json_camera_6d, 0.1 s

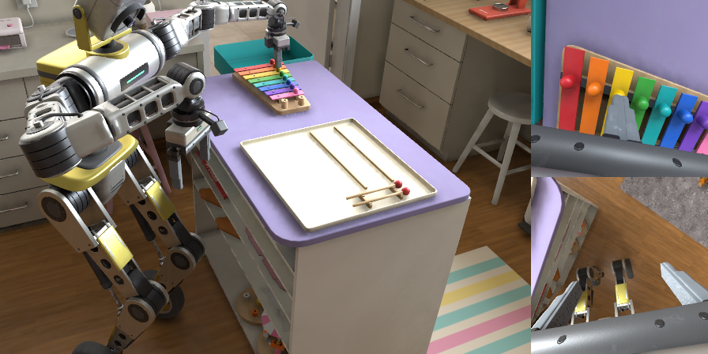R -161 -18 1236, -2 82 58, -40 52 -76, 110. L 48 -417 2101, 5 80 60, 40 54 -74, 0. Base. Camera 1719, 2 -82 -58
{"right": {"position": [-0.161, -0.018, 1.236], "rotation": [0.918, 0.244, -0.313, -0.397, 0.522, -0.755], "gripper": 0.110}, "left": {"position": [0.048, -0.417, 2.101], "rotation": [0.916, -0.278, 0.291, 0.399, 0.537, -0.743], "gripper": 0.000}, "base": [0.000, 0.000, 0.000]}

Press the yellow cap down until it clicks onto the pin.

{"right": {"position": [-0.160, -0.018, 1.237], "rotation": [0.918, 0.244, -0.313, -0.397, 0.522, -0.755], "gripper": 0.110}, "left": {"position": [0.047, -0.406, 2.111], "rotation": [0.915, -0.284, 0.287, 0.399, 0.537, -0.743], "gripper": 0.000}, "base": [0.000, 0.000, 0.000]}
